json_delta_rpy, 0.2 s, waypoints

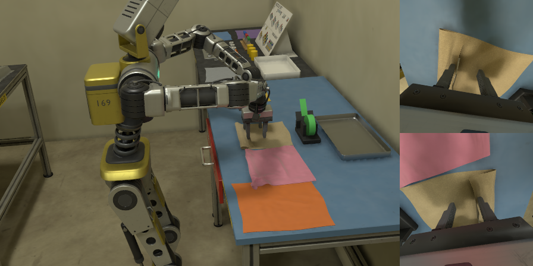R 461 96 908, 0 14 -99, -100 0 0, 52. L 462 188 905, 0 -14 -99, 100 0 0, 52. Base. Camera 172 -1479 1713, 4 90 -44, 100 -7 -6

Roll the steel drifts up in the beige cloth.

{"right": {"position": {"x": 5.2, "y": -0.1, "z": 0.0}, "rotation": {"roll": 0.0, "pitch": -0.1, "yaw": 0.0}}, "left": {"position": {"x": 4.8, "y": -0.3, "z": -0.1}, "rotation": {"roll": 0.0, "pitch": -0.1, "yaw": 0.0}}, "base": {"forward": -0.1, "left": 0.0, "turn_left": 0.0}}
